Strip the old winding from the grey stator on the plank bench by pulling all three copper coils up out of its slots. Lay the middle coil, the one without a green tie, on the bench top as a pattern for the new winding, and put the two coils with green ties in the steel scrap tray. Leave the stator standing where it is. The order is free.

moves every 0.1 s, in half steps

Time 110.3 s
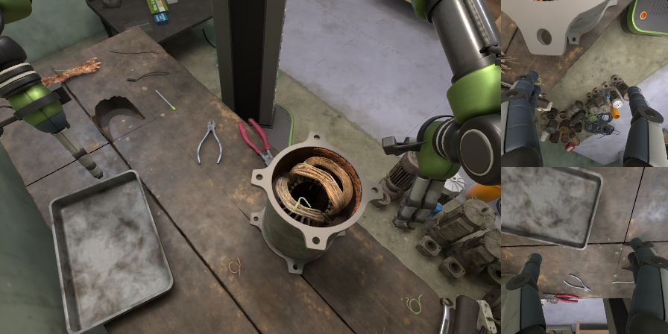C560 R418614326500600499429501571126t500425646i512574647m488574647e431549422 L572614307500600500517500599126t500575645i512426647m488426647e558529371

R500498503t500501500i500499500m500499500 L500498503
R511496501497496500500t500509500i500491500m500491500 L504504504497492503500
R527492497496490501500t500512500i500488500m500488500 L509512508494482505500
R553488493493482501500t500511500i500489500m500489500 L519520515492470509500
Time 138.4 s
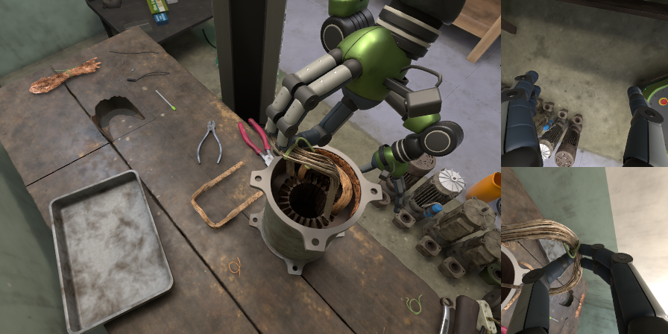C560 R508561295420539455456410500001t500481646i512499642m488499642e495553385 L592684335489593464423515562126t500575645i512426647m488426647e564611414

R387494488492538464500
R379500488492538464500
R372510491492538464500
R369520494492538464500
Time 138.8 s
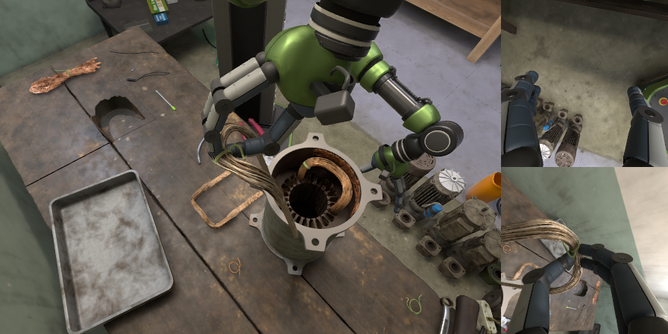C560 R490561293421553469441420514001t500480646i512499642m488499642e485557380 L592684335489593464423515562126t500575645i512426647m488426647e564611414

R367532495492538464500
R368546500492538464500
R371560503492538464500
R375572504492538464500
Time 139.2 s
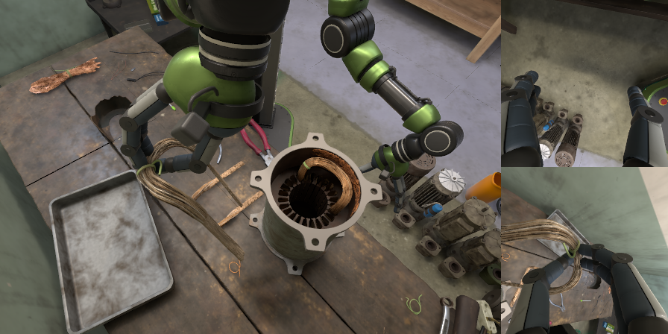C560 R472567293427565481432432529001t500480646i512499642m488499642e471565377 L592684335489593464423515562126t500575645i512426647m488426647e564611414

R381584507492538464500
R385594509492538464500
R390602512492538464500t500526488i500485491m500485491
R397606514492538464500
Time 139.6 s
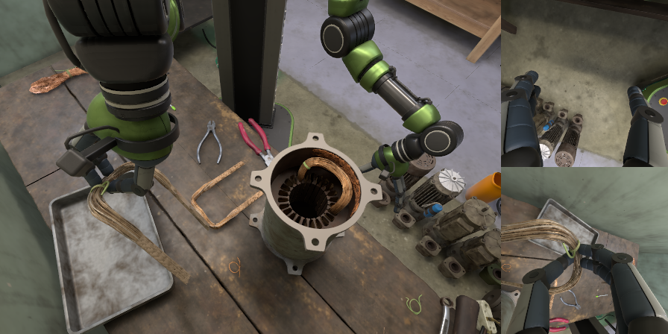C560 R452583294440580494428450548001t500480646i512499642m488499642e457574379 L592684335489593464423515562126t500575645i512426647m488426647e564611414

R404612516495538464500
R407616516495538464500
R413620516494538463500
R417622518492538464500
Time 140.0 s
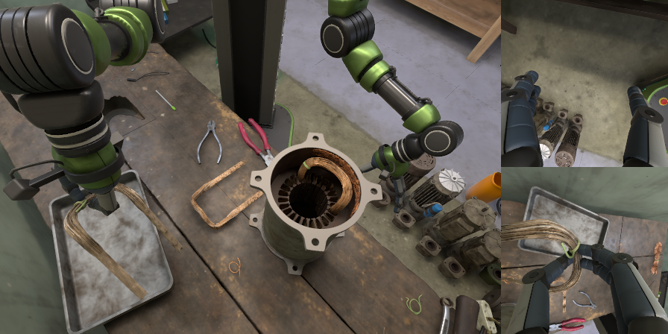C560 R437602296456590502432465564001t500480646i512498641m488499641e445583384 L592684335489593464423515562126t500575645i512426647m488426647e564611414

R422624518492538464500
R427626520492538464500
R431628519492538464500
R435626518492538464500
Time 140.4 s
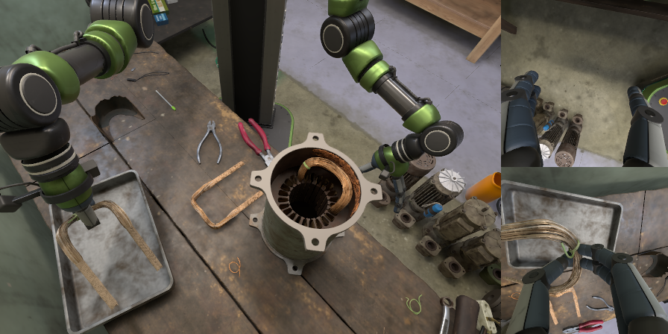C560 R426623299475597506442480579001t500480646i512498641m488499641e436591392 L592684335489593464423515562126t500575645i512426647m488426647e564611414

R442622517495538464500
R451616514493536466500
R460608512493534468500
R468598510494528473500
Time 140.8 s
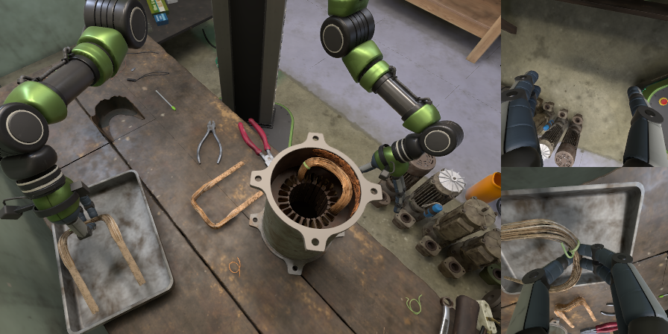C560 R419640301493600507454491588001t500480646i512498641m488499641e429595397 L592684335489593464423515562126t500575645i512426647m488426647e564611414

R480584507497520481500
R490570504
R496550504
R500534503
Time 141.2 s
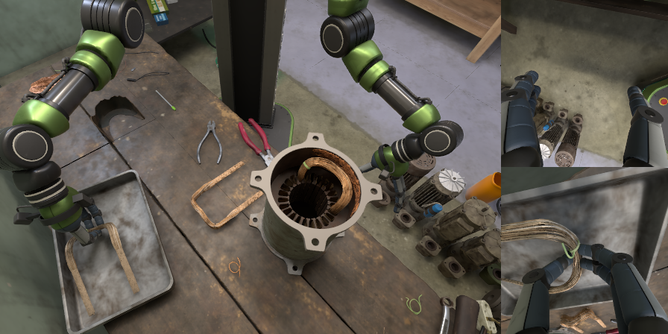C560 R416654301504600506464496593001t500480646i512498641m488499641e427596399 L592684335489593464423515562126t500575645i512426647m488426647e564611414

R500518503497500500500
Rt500526489m500485490
hold
R500500503
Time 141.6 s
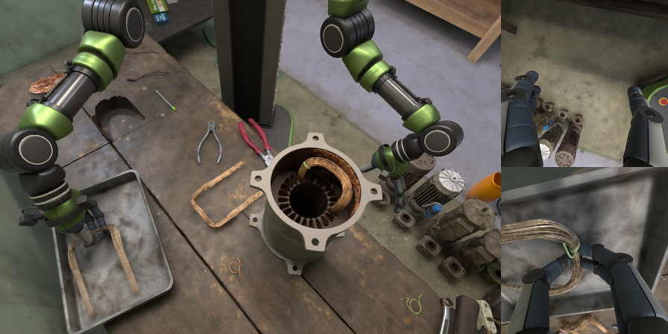C560 R416657301504600505464497593001t500480646i512498642m488499641e427596399 L592684335489593464423515562126t500575645i512426647m488426647e564611414

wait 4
R501498501
hold
hold
Rt500513496i500492496m500492496
R499496501t500499500i500499500m500499500
R499492501t500499500i500501500m500501500
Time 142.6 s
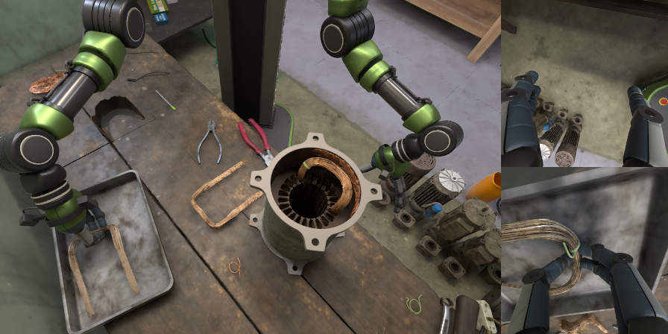C560 R416657301504600504464497593003t500479647i512499642m488499642e427596400 L592684335489593464423515562126t500575645i512426647m488426647e564611414

R499488501t500498500i500503500m500503500
R499476501t500498499i500504500m500504500
R499464501t500494499i500515502m500514502
R499444501t500490499i500522504m500521504
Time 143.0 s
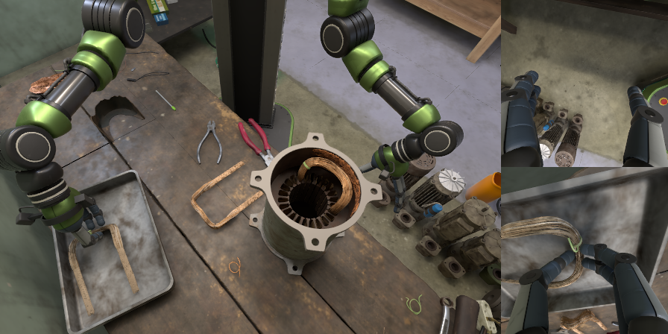C560 R416655301504600505464497593009t500476646i512502642m488502642e427596399 L592684335489593464423515562126t500575645i512426647m488426647e564611414

R499430501500498500500t500495500i500520504m500520504
R503420500494490503500t500500499i500514502m500514503
R506418500488482505500t500502500
R513422502481472509500t500502500m500504501
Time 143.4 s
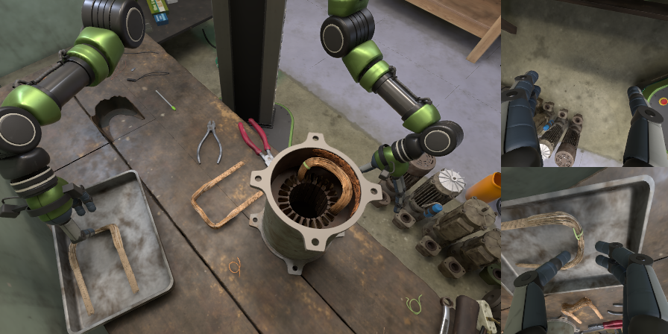C560 R416644301503600503461498592036t500471646i512524646m488524646e427596400 L592684335489593464423515562126t500575645i512426647m488426647e564611414

R517426504477466513500i500502500
R521430503474462513500m500502500
R525432501472460514500
R530436503472458514500
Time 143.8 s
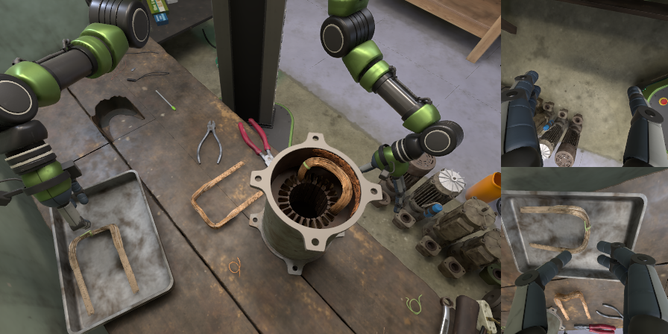C560 R419631301496599488443507582038t500472646i512526646m488527647e429599403 L592684335489593464423515562126t500575645i512426647m488426647e564611414

R534438502471458513500
R537442502471458513500
R540446502471458513500
R542448502471458513500
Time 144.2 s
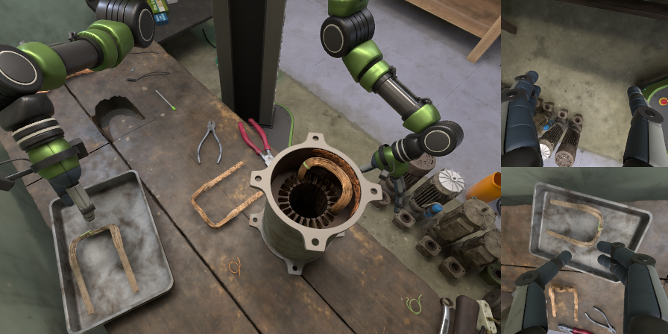C560 R425622300494596472425514564038t500472646i512526646m488527647e431601407 L592684335489593464423515562126t500575645i512426647m488426647e564611414

R544452504471458513500
R547454504471458513500
R549456504472458514500
R552458504472458514500
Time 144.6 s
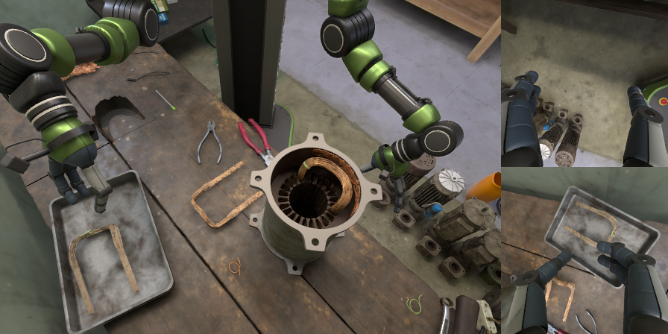C560 R432614300495589455411516543038t500472646i512526646m488527647e433603410 L592684335489593464423515562126t500575645i512426647m488426647e564611414

R554460503471458513500
R556462503471458513500
R556464503471458513500
R559466503471458513500
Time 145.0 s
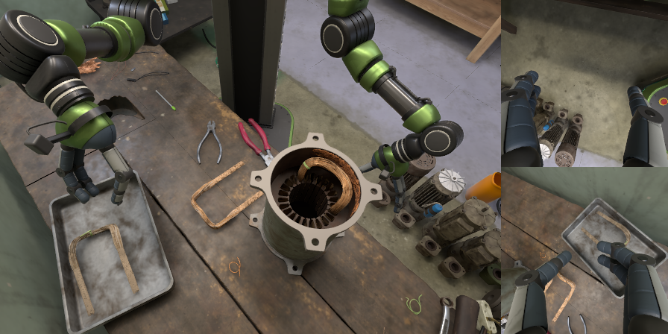C560 R441608300500581441403514519038t500472646i512526646m488527647e434605412 L592684335489593464423515562126t500575645i512426647m488426647e564611414

R561468505471458513500
R561470505471458513500
R561470505471458513500
R563472505471458513500
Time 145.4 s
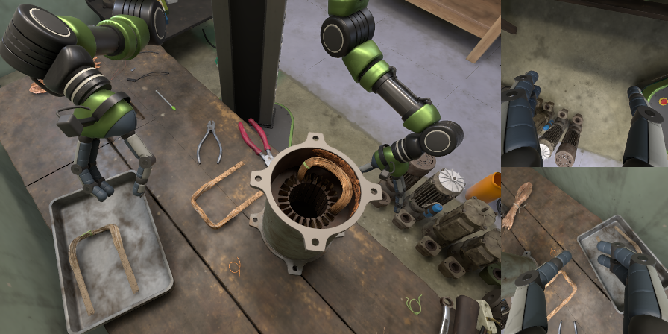C560 R451603300510571430400508494038t500472646i512526646m488527647e436605413 L592684335489593464423515562126t500575645i512426647m488426647e564611414

R563474505471458513500
R566476505471458513500
R566476505471458513500
R566476505471458513500
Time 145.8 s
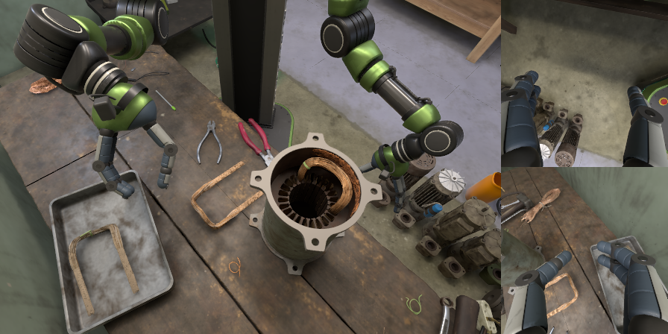C560 R462599300522561424404498471038t500472646i512526646m488527647e438605414 L592684335489593464423515562126t500575645i512426647m488426647e564611414

R566478505471458513500
R566478505472458514500
R566480505472458514500
R566480505471458513500
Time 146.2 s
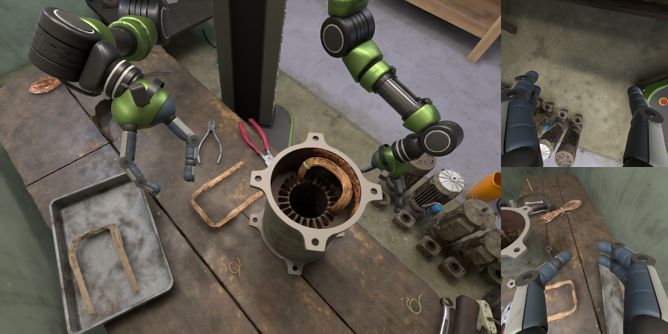C560 R473596300535551421414484451038t500472646i512526646m488527647e439605412 L592684335489593464423515562126t500575645i512426647m488426647e564611414

R568482507471458513500
R568484507471458513500
R566484505471458513500
R566486505471458513500
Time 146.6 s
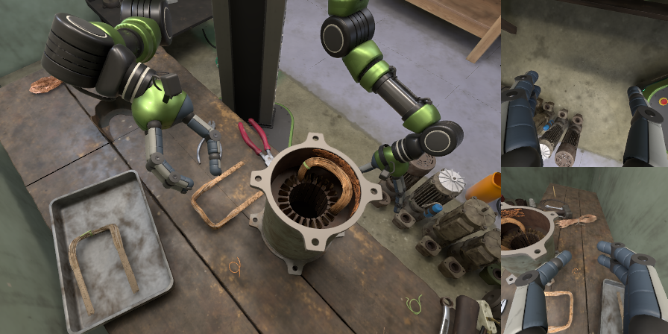C560 R484593301550542424429470437038t500472646i512526646m488527647e442603409 L592684335489593464423515562126t500575645i512426647m488426647e564611414

R566484505471458513500
R565486506471458513500
R566486508471458513500
R565488506471458513500
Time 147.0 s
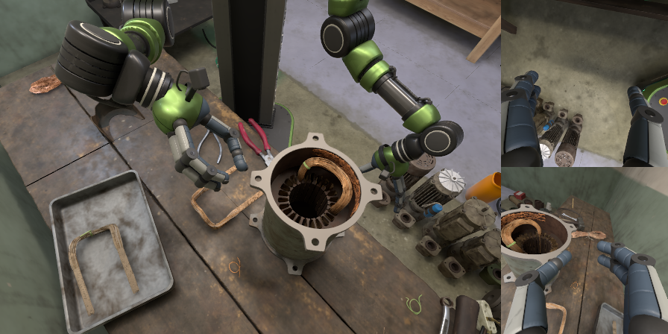C560 R495591301564534431447454428038t500472646i512526646m488527647e444601405 L592684335489593464423515562126t500575645i512426647m488426647e564611414

R565490506472458514500
R562490506472458514500
R562490506471458513500
R560492508471458513500
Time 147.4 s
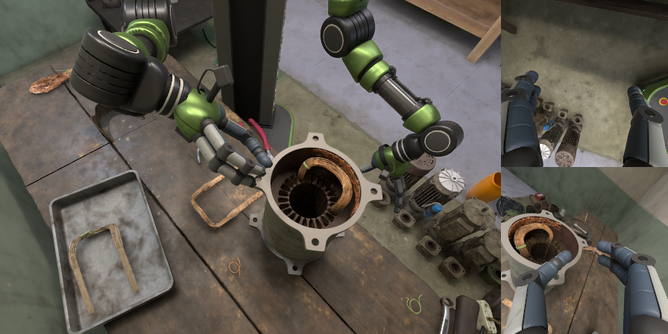C560 R506589302577529443468440427038t500472646i512526646m488527647e447597400 L592684335489593464423515562126t500575645i512426647m488426647e564611414

R560492508471460513500
R560494508471460513500
R558494507469458514500
R556496509469458514500
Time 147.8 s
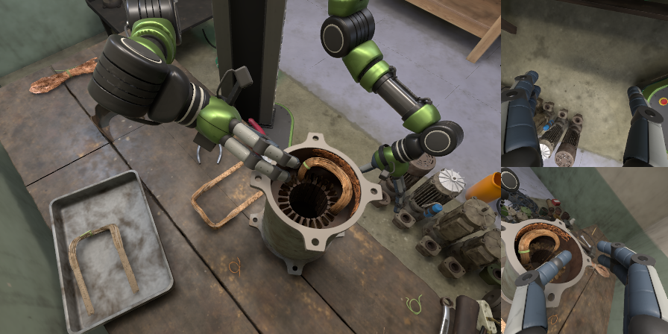C560 R516589303586527457489427433038t500472646i512526646m488527647e451593395 L592684335489593464423515562126t500575645i512426647m488426647e564611414

R555496507472458514500
R552496507472458514500
R551498508472458514500
R548500508471460513500
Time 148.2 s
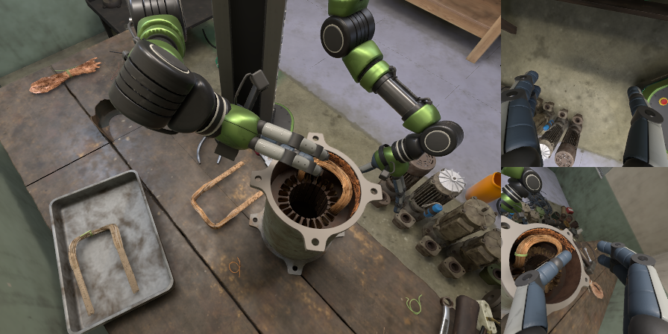C560 R525588304592528473509417445038t500472646i512526646m488527647e456587389 L592684335489593464423515562126t500575645i512426647m488426647e564611414

R548502508471460513500
R544502507469460514500
R542504508469458514500
R539506508469458514500
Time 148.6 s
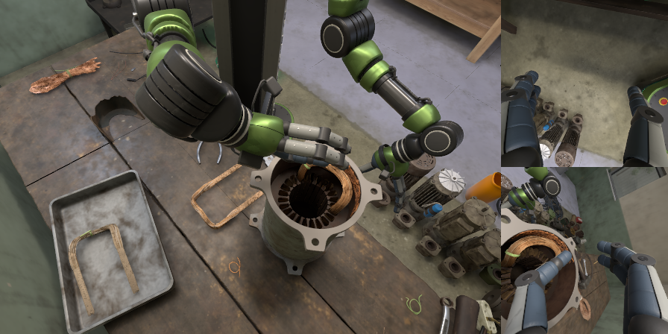C560 R532589305594531488524411461038t500472646i512527646m488527647e461580384 L592684335489593464423515562126t500575645i512426647m488426647e564611414

R536508508471458513500
R532508509472458514500
R528510507472460514500
R525512507469460514500
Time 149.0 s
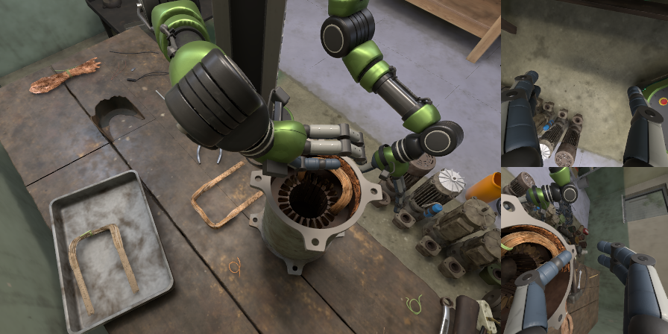C560 R538591307593537504537409482038t500472646i512527646m488527647e466573380 L592684335489593464423515562126t500575645i512426647m488426647e564611414

R522516507471460513500
R517518507472464511500
R511518506477468510500
R507518505484478506500
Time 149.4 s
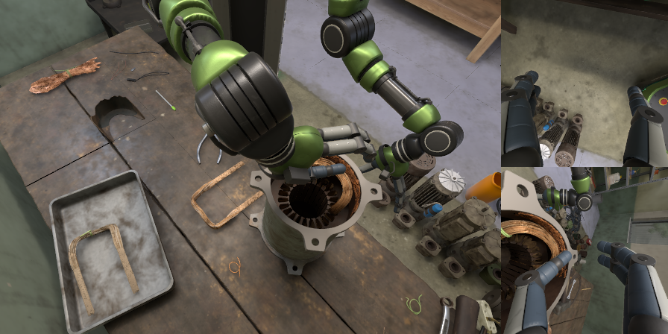C560 R542594308587546518545411508038t500472646i512527646m488527647e470568378 L592684335489593464423515562126t500575645i512426647m488426647e564611414

R501516504
hold
hold
hold
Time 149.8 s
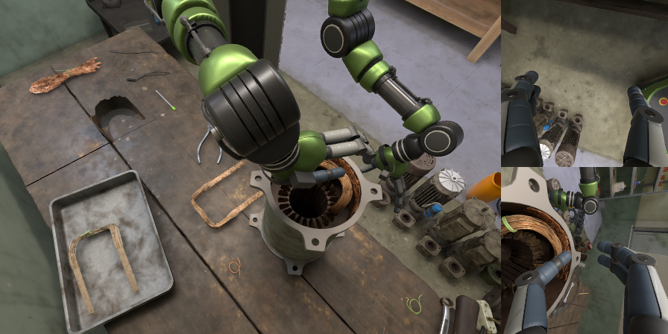C560 R542596308585548521546412513038t500472646i512527646m488527647e471567378 L592684335489593464423515562126t500575645i512426647m488426647e564611414

R500500503
hold
hold
R497508503
R497518503
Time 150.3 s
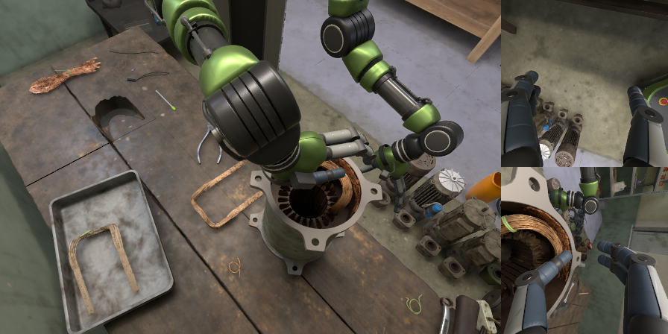C560 R542597308585548521546412513038t500472646i512527646m488527647e471567378 L592684335489593464423515562126t500575645i512426647m488426647e564611414

R496536504499500501500
R497548503
R498554504
R498552504
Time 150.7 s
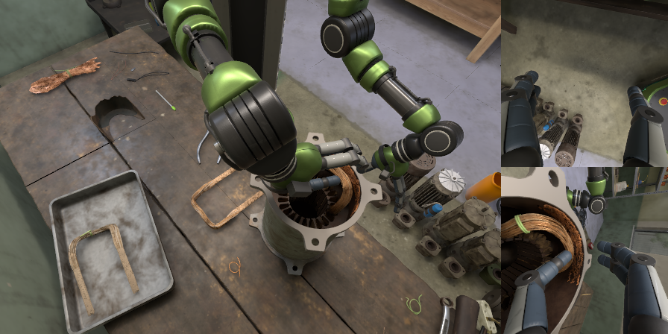C560 R542605308585548521546412514038t500472646i512527646m488527647e471568379 L592684335489593464423515562126t500575645i512426647m488426647e564611414

R504544507
R511530509
R519518512
R523508514
